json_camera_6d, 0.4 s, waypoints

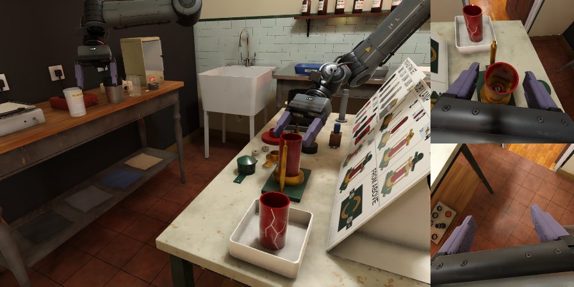R -382 -195 884, 15 97 -18, -98 12 -18, 94. L 197 -20 701, -58 77 -27, -68 -27 69, 76. Base. Camera 415, -4 -91 -40
{"right": {"position": [-0.382, -0.195, 0.884], "rotation": [0.153, -0.203, -0.967, -0.977, 0.120, -0.179], "gripper": 0.094}, "left": {"position": [0.197, -0.020, 0.701], "rotation": [-0.452, -0.582, -0.676, -0.676, -0.271, 0.686], "gripper": 0.076}, "base": [0.000, 0.000, 0.000]}

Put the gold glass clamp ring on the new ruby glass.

{"right": {"position": [-0.381, -0.195, 0.884], "rotation": [0.152, -0.203, -0.967, -0.977, 0.120, -0.179], "gripper": 0.094}, "left": {"position": [0.200, -0.086, 0.726], "rotation": [-0.490, -0.588, -0.644, -0.613, -0.293, 0.734], "gripper": 0.070}, "base": [0.000, 0.000, 0.000]}
